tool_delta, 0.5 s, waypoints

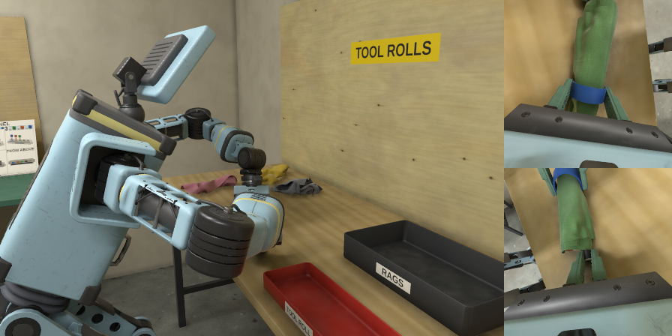R 7 484 1029, -2 75 66, 100 -1 4, 13. L -12 473 1187, -2 94 -34, -100 -1 4, 56. Base. Camera 501, -1 24 97, 100 2 0

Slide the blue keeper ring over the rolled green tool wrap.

R500500500500501500494 L499496502501501499494 B500500500
